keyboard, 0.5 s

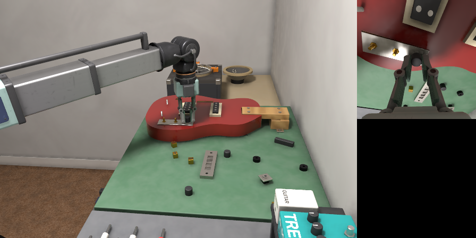R 6 452 939, 0 100 0, 98 0 19, 19. Base. Camera 526, -2 44 90, 100 5 0

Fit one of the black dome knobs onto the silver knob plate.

> f1 z10
